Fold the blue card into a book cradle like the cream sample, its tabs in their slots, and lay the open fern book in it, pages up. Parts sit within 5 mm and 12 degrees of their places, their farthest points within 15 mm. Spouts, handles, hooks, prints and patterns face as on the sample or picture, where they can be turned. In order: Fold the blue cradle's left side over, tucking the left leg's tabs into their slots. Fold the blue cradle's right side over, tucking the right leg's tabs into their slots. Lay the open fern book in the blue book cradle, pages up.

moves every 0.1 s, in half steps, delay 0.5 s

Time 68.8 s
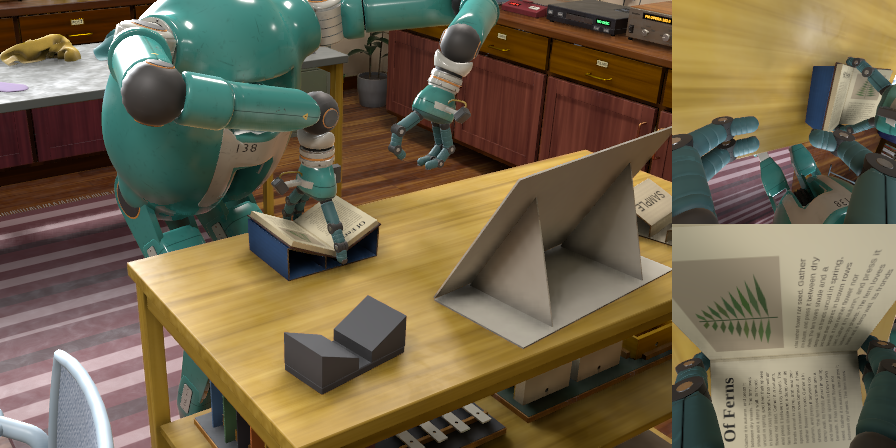C525 R494669592500600503446497584126t500414638i512585639m488586639e436592548 L538646623465591477425458449049t500534630i512468631m488468631e574586709

R475428483e460460502
R475444483e460464502
R477460484e468478502
R482476487
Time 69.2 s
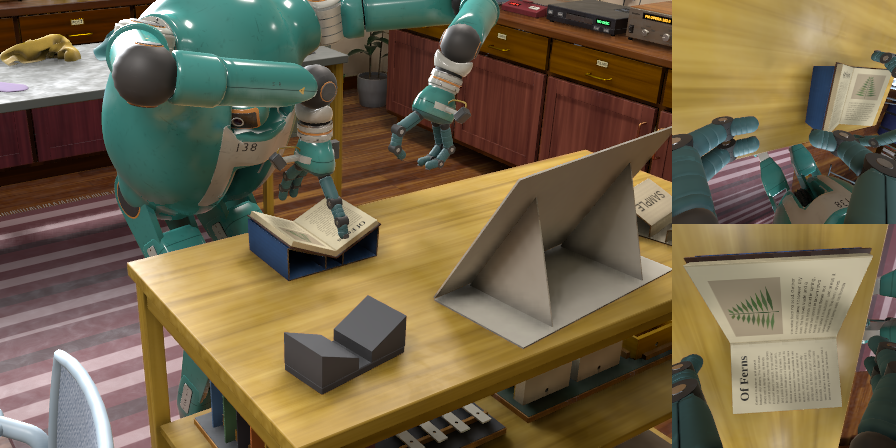C525 R493656592500600503446498584126t500406633i512592635m488592635e433584548 L538646623465591477425458449049t500534630i512468631m488468631e574586709

R491490495
R498498499
hold
R500500500
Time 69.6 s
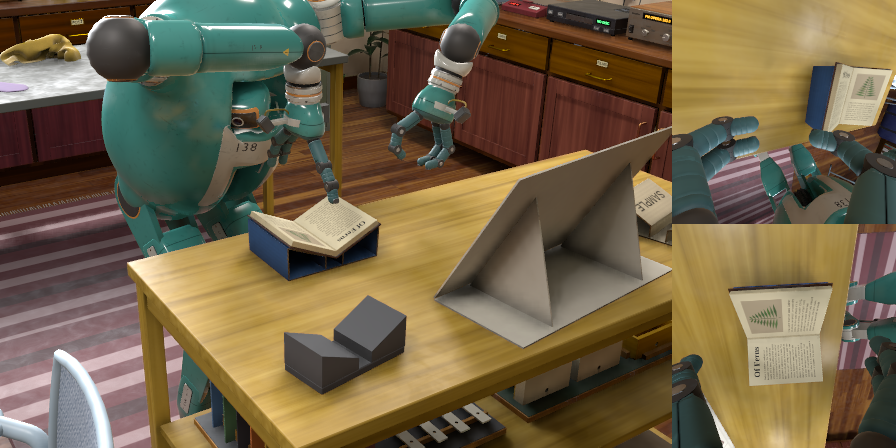C525 R488640588500600503446498584126t500406633i512592634m488592634e424575549 L538646623465591477425458449049t500534630i512468631m488468631e574586709

hold
hold
hold
hold
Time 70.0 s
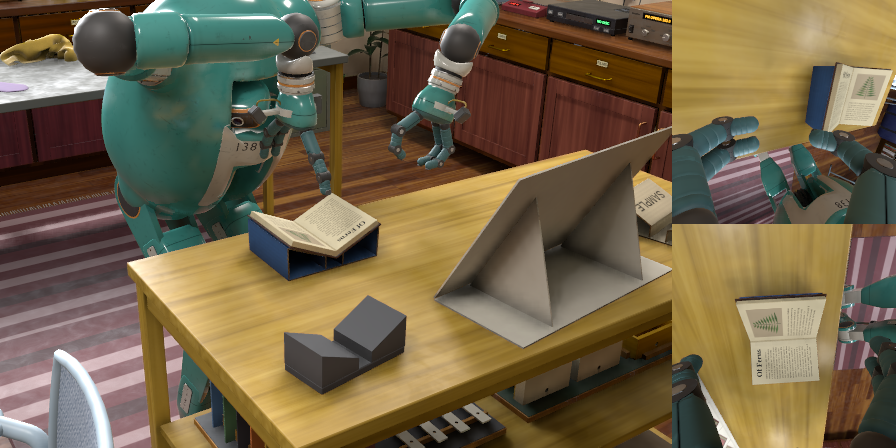C525 R486636587500600503446498584126t500406633i512592634m488592634e421574549 L538646623465591477425458449049t500534630i512468631m488468631e574586709

hold
hold
hold
hold
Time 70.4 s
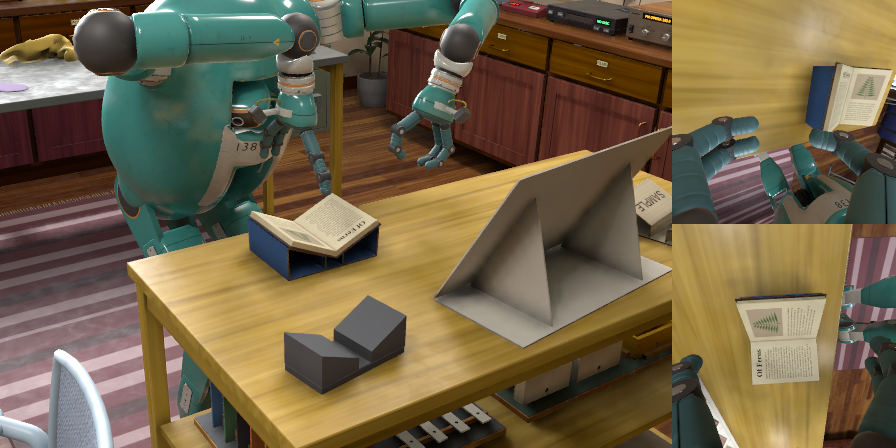C525 R486636587500600503446498584126t500406633i512592634m488592634e421574549 L538646623465591477425458449049t500534630i512468631m488468631e574586709

hold
hold
hold
hold
